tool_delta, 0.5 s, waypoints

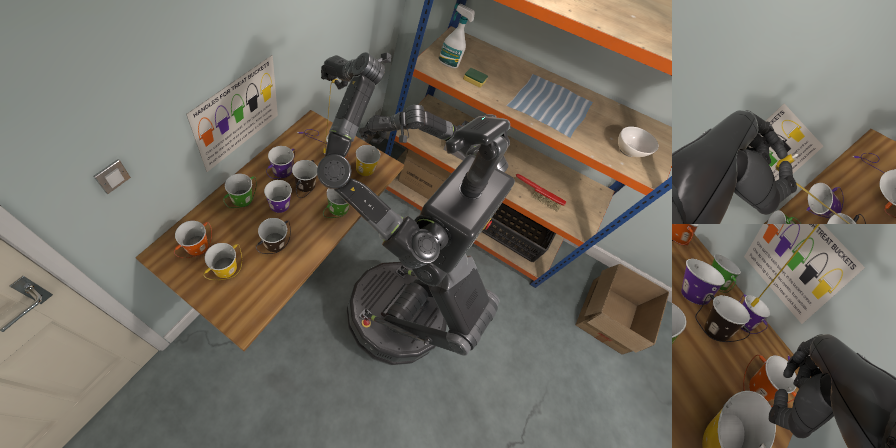R 208 1139 1099, -25 96 10, -94 -27 22, 8, tips 18 30 106, 18 63 108, 7 43 74, -10 40 66, -21 39 60. L 45 834 1057, -20 95 24, 62 31 -72, 0, tips 18 -36 107, 19 -54 108, 7 -45 63, -10 -43 56, -22 -42 51. Base. Camera 2143, 6 85 52, 100 -7 0

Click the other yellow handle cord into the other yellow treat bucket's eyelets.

R510521489493469480495t500504499i501494499m500500499r500500500l500500499 L500496486500500500501t500490496i503513490m500500501r500500500l501501501 B500500500
